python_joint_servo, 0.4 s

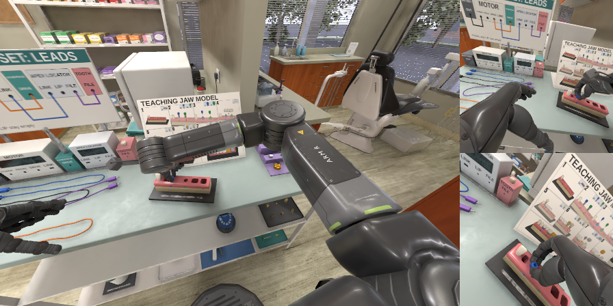R joints 97 10 -99 96 57 -85 98, 496 40 77, 0 1 -100, 99 -14 0, 7, tips 13 36 124, 24 58 124, 6 59 124, -10 40 61, -21 40 56. L joints 85 104 -82 141 80 -34 74, 356 268 172, 18 -68 -71, -97 -26 0, 96, tips 15 12 123, 21 -106 124, 4 -106 125, -13 -107 122, -28 -104 102. Torso joints 294. Base. Head -21 39. Camera 90 -27 512, 70 -27 -66, -35 -94 2
right.servo_j([1.696, 0.173, -1.732, 1.673, 0.997, -1.476, 1.716])
right.gripper.move(0.007)
right.move_thumb(0.013, 0.036, 0.124)
right.move_index(0.024, 0.058, 0.124)
right.move_middle(0.006, 0.059, 0.124)
right.move_ring(-0.010, 0.040, 0.061)
right.move_little(-0.021, 0.040, 0.056)
left.servo_j([1.478, 1.818, -1.426, 2.453, 1.389, -0.601, 1.290])
left.gripper.move(0.096)
left.move_thumb(0.015, 0.012, 0.123)
left.move_index(0.021, -0.106, 0.124)
left.move_middle(0.004, -0.106, 0.125)
left.move_ring(-0.013, -0.107, 0.122)
left.move_little(-0.028, -0.104, 0.102)
torso.move(0.294)
base.move(0.000, 0.000, 0.000)
head.move(-0.359, 0.688)

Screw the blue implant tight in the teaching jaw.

right.servo_j([1.635, -0.085, -1.668, 1.279, 1.159, -1.929, 2.302])
right.gripper.move(0.000)
right.move_thumb(0.018, 0.053, 0.118)
right.move_index(0.022, 0.052, 0.122)
right.move_middle(0.006, 0.051, 0.121)
right.move_ring(-0.010, 0.041, 0.057)
right.move_little(-0.021, 0.041, 0.052)
left.servo_j([1.479, 1.815, -1.424, 2.456, 1.384, -0.604, 1.297])
